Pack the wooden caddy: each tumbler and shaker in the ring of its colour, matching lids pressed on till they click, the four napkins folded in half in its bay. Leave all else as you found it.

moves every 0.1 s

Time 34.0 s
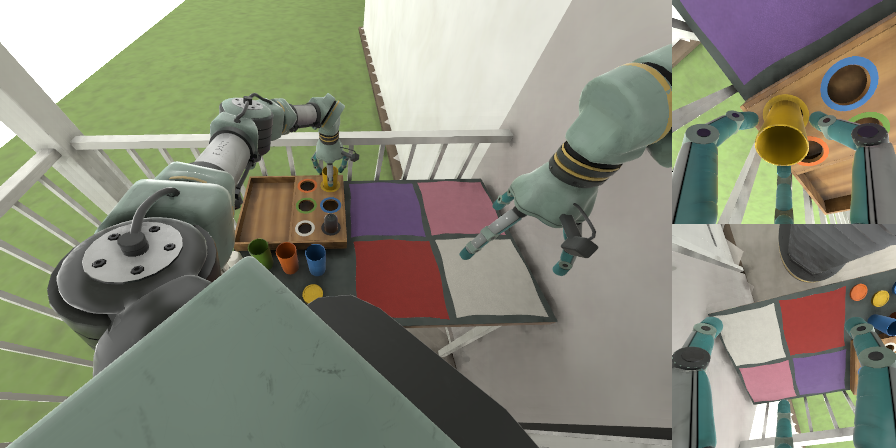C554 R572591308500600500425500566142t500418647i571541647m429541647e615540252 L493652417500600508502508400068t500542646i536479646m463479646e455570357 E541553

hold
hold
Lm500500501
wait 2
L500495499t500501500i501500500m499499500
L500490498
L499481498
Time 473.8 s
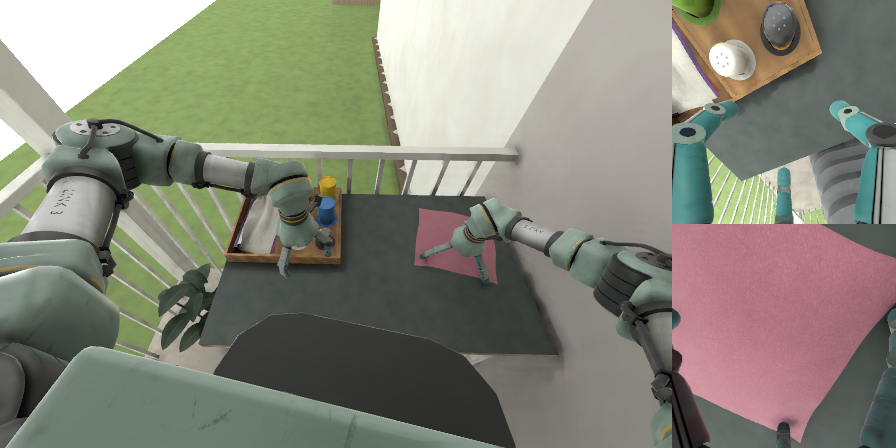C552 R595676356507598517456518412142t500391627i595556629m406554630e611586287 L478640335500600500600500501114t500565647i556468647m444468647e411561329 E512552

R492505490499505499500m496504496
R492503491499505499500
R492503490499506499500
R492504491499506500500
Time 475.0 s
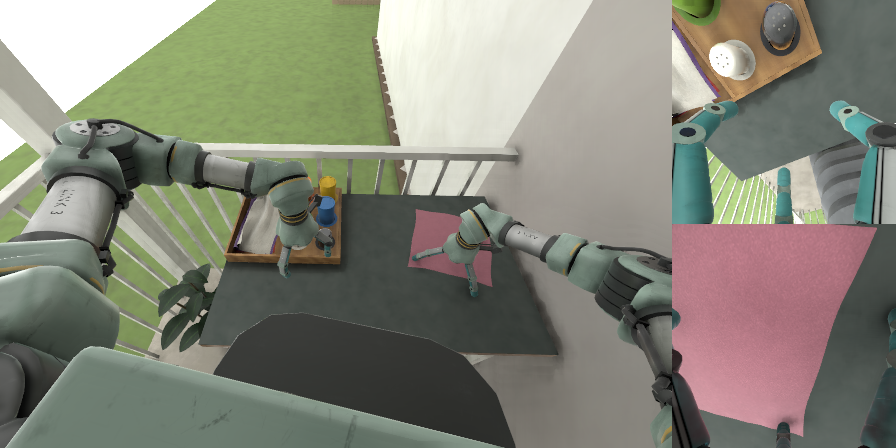C552 R589677349506599510439512422142t500391627i595555628m407553631e612587286 L478640335500600500600500501114t500565647i556468647m444468647e411561329 E512552

R490503492499505499500m496504496
R491503492500504498500m496505495
R493503494500503498500m495505495
R494503495500503499500
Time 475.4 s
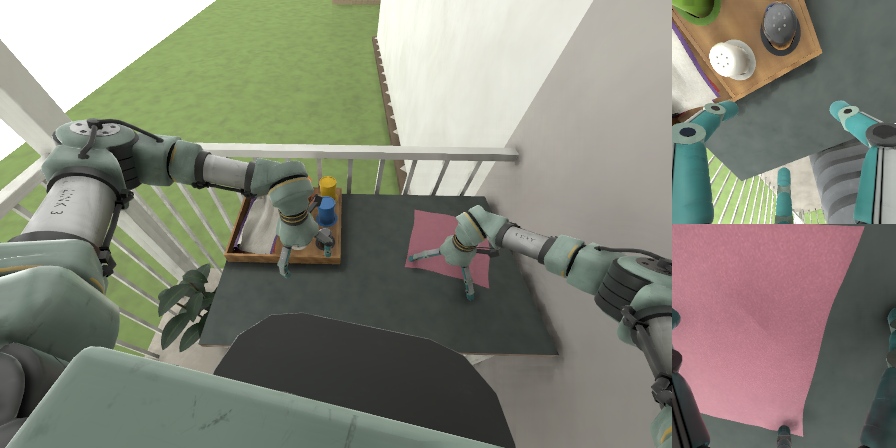C552 R587677347507599510436512424142t500391627i596555628m404555628e612588285 L478640335500600500600500501114t500565647i556468647m444468647e411561329 E512552

hold
R497502497m501499501
Rm502498502
Rm503497503
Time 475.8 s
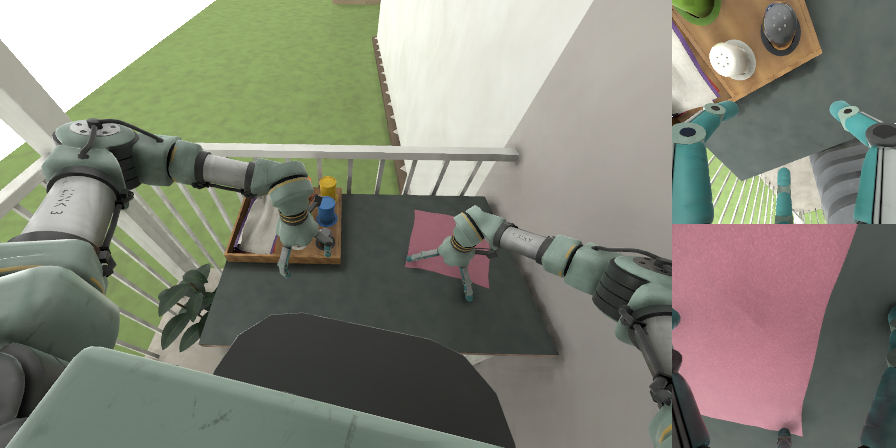C552 R586677346508599509435512425142t500391627i596555628m403556627e611588286 L478640335500600500600500501114t500565647i556468647m444468647e411561329 E512552

Rm503498503
hold
R500500499500500500500
R501500499i498502500m503498502
R501499499500501499500
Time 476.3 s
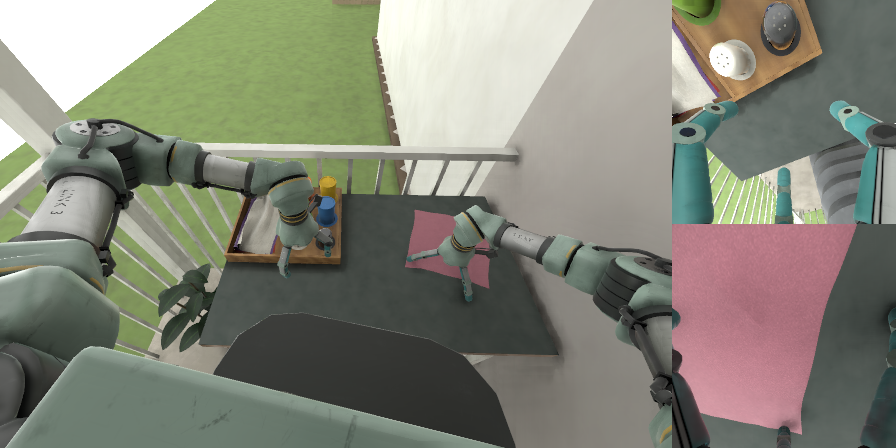C552 R586677346507599509435511425142t500391627i595555629m404555628e612588286 L478640335500600500600500501114t500565647i556468647m444468647e411561329 E512552

R502496498m502499502
R503493498
R506491500498499498500i502500499
R508491501496497498500i503500498m499501499
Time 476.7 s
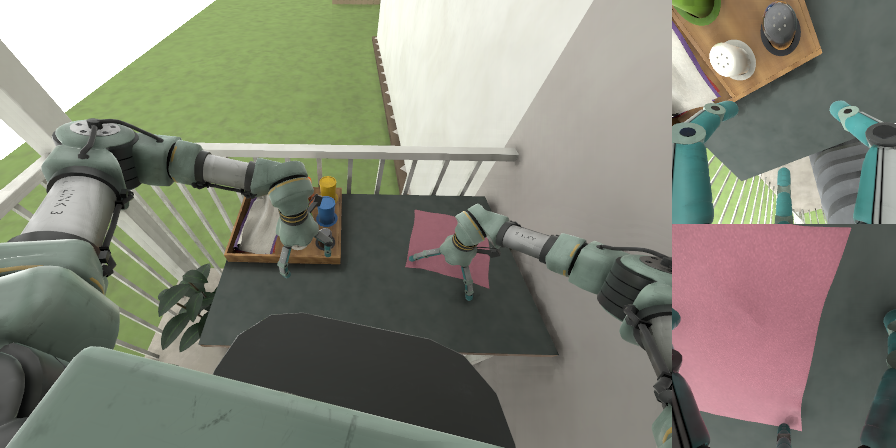C552 R587675346508599508435512425142t500391627i593556630m406554630e612586286 L478640335500600500600500501114t500565647i556468647m444468647e411561328 E512552

R509493501493496498500
R509495501492495499500
R507500501
R505505500497498500500
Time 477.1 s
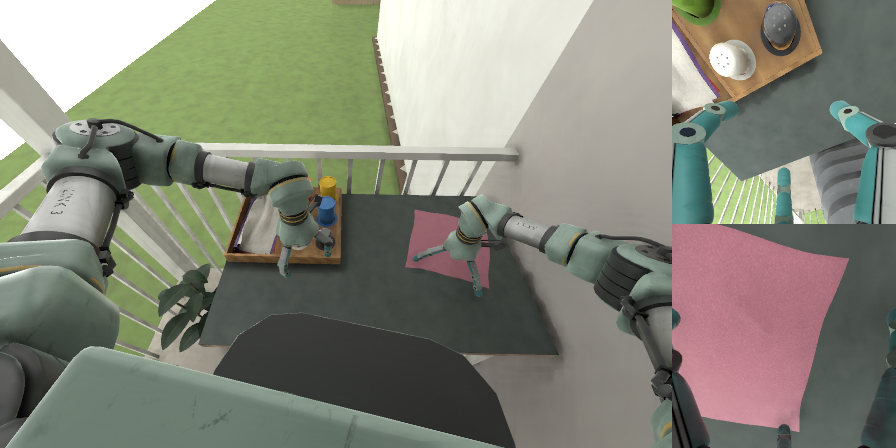C552 R590673347510600501439507421142t500391627i595555629m405555629e610584288 L478640335500600500600500501114t500565647i556468647m444468647e411561328 E512552

R502507499
R501506499
hold
hold
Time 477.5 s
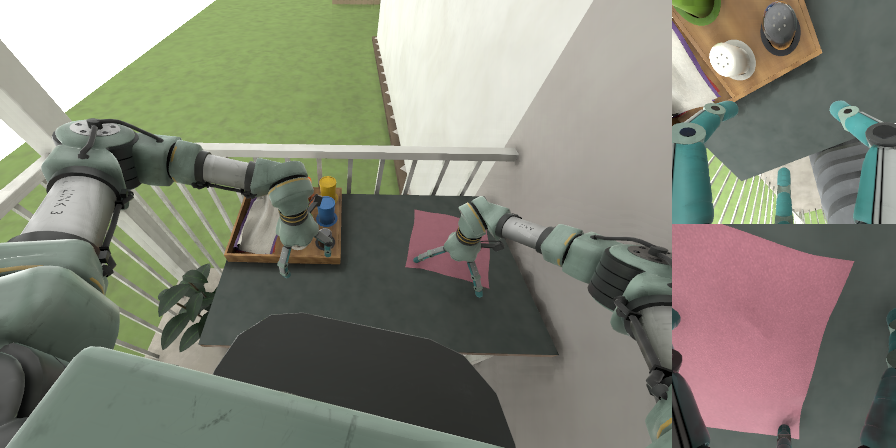C552 R590675347509600500439506421142t500391627i595555629m405555629e609585289 L478640335500600500600500501114t500565647i556468647m444468647e411561328 E512552

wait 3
R500501499
R500502499
R500503499
R500504499
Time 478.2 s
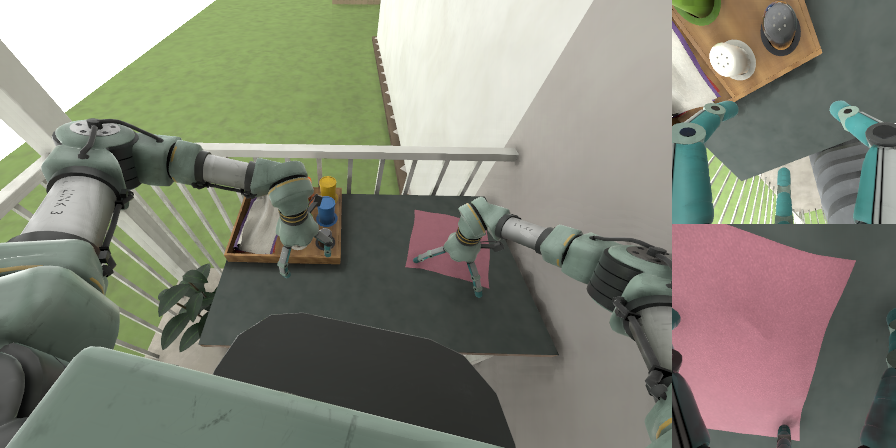C552 R591676347509600500439506421142t500391627i595555629m405555629e609586289 L478640335500600500600500501114t500565647i556468647m444468647e411561328 E512552

hold
R499503499
hold
hold
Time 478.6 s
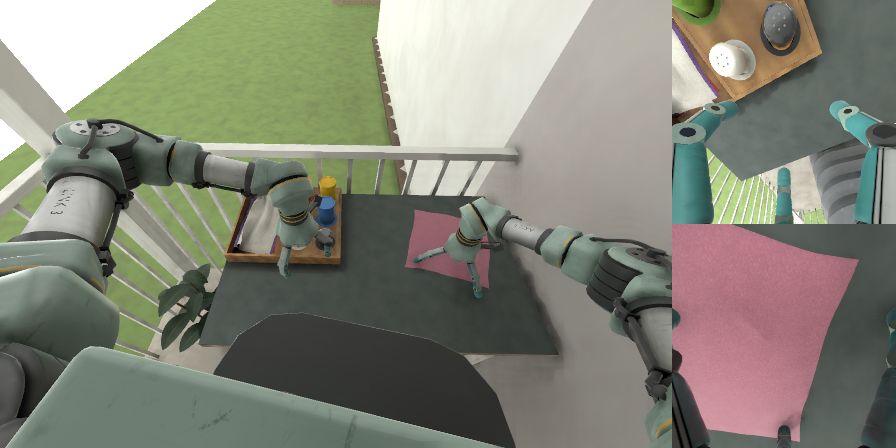C552 R591676347508600500439505421142t500391627i595555629m404556628e609586289 L478640335500600500600500501114t500565647i556468647m444468647e411561329 E512552

R499503499
Rm500499500
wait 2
R498503498
R497503497
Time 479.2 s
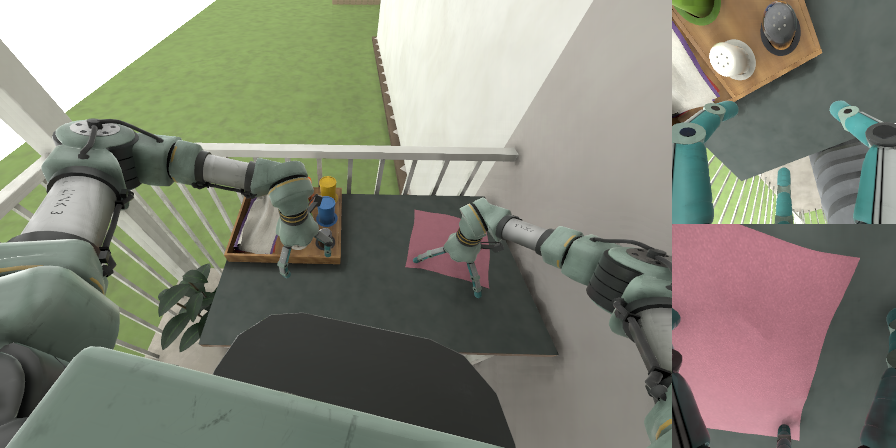C552 R590676347507600501439505421142t500391627i595555629m405555629e609586288 L478640335500600500600500501114t500565647i556468647m444468647e411561329 E512552

R495503496
R493503494
R492503494
R491504493m498502498
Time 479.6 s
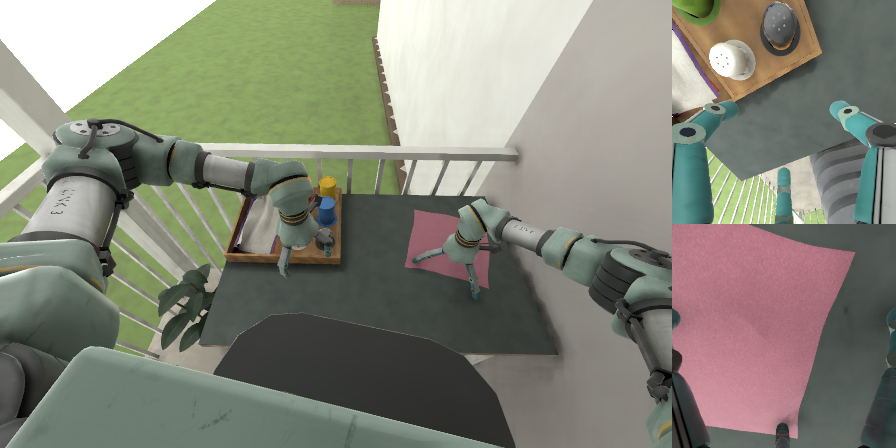C552 R589676346507600501439505421142t500391627i595555629m405552630e610586288 L478640335500600500600500501114t500565647i556468647m444468647e411561329 E512552

R491503493m498504498
R490503492m498504497
R491503493m500503499
R491503493
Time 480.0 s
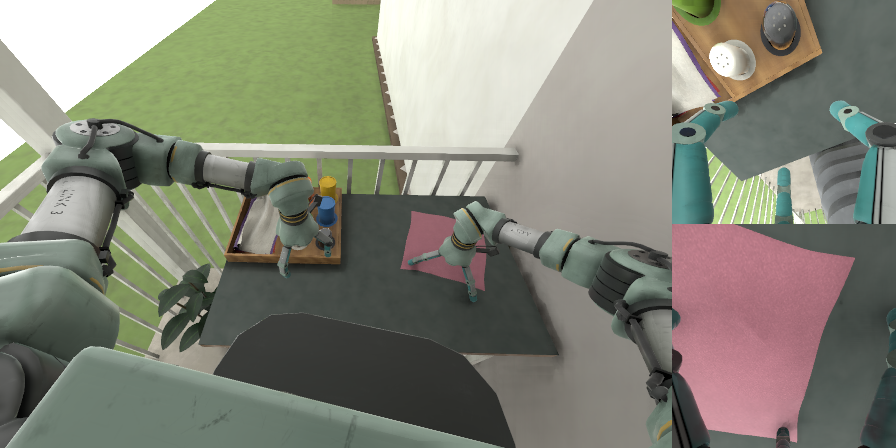C552 R586677344508600501439505421142t500391627i595555629m402555627e610586288 L478640335500600500600500501114t500565647i556468647m444468647e411561329 E512552

R491503493m502502501
R491503493m503502501
R492503493m504502502
R492503493
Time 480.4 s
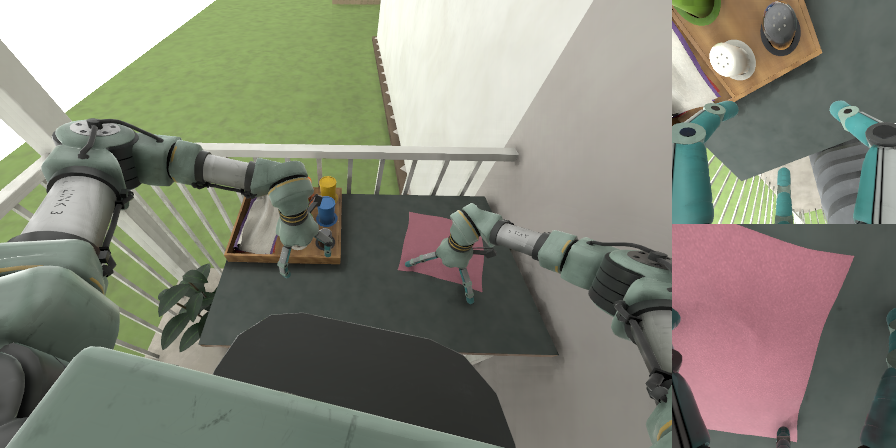C552 R584677343508600501438505421142t500391627i595555629m403555627e610587288 L478640335500600500600500501114t500565647i556468647m444468647e411561329 E512552

R491504492m504502502
R491504492
R491504492
R491504491
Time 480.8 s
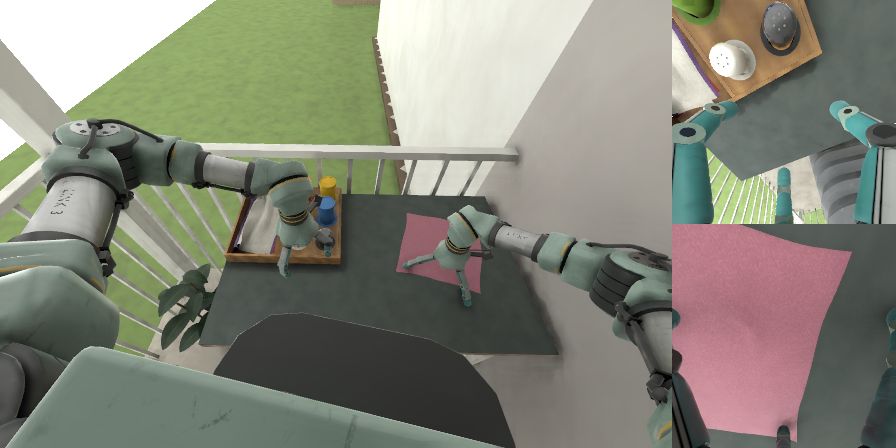C552 R582677341507600501438505422142t500391627i595555629m404555628e610587287 L478640335500600500600500501114t500565647i556468647m444468647e411561329 E512552

R491504491m504502501
R491504491m504503501
R491504491
R491505491m502505499
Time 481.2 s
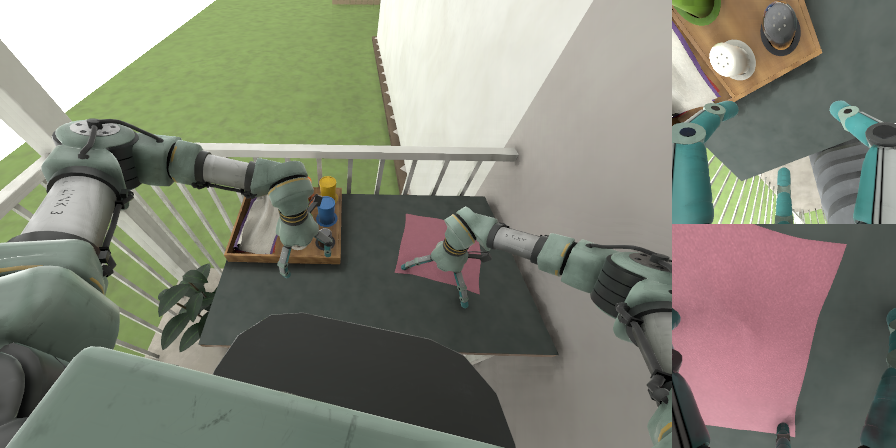C552 R579676340507600501438505422142t500391627i595555629m406553630e611587287 L478640335500600500600500501114t500565647i556468647m444468647e411561329 E512552

R490505490
R491505491m500506498
R491505491
R491504491m499506497
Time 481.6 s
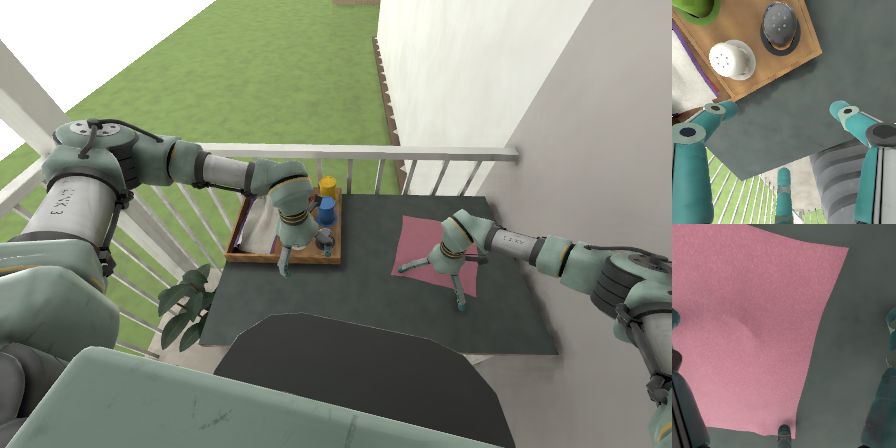C552 R577677338507600501438505422142t500391627i595555629m405556628e610587287 L478640335500600500600500501114t500565647i556468647m444468647e411561329 E512552

R491503492
R492503493
R493504494
hold
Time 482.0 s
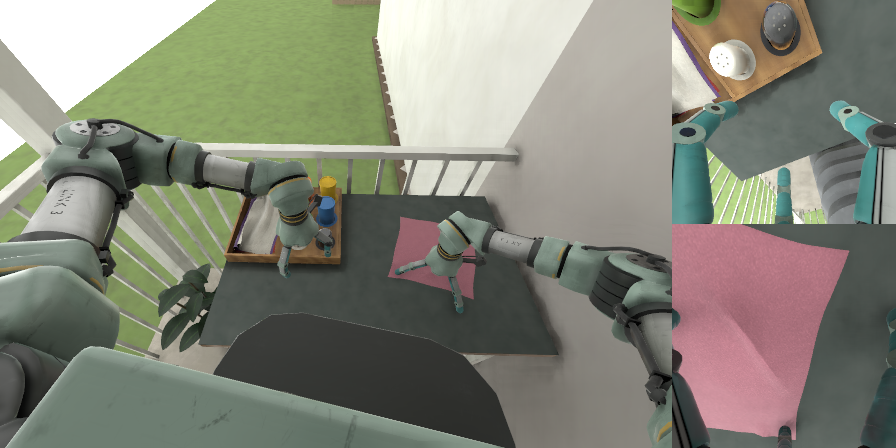C552 R575677336507600501438505422142t500391627i595555629m404557628e610588287 L478640335500600500600500501114t500565647i556468647m444468647e411561329 E512552

Rm501502500
R497504496
hold
Rm502501501
R498503497
Rm502500501
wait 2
Rm502501501
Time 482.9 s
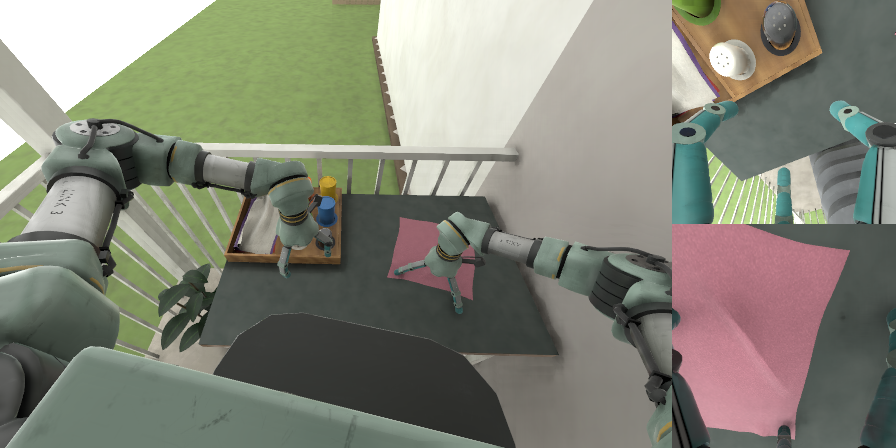C552 R574677336507600501438505421142t500391627i595555629m404556628e610588287 L478640335500600500600500501114t500565647i556468647m444468647e411561329 E512552

R498504497
R497504496
R496504495
R494504494
R492504493
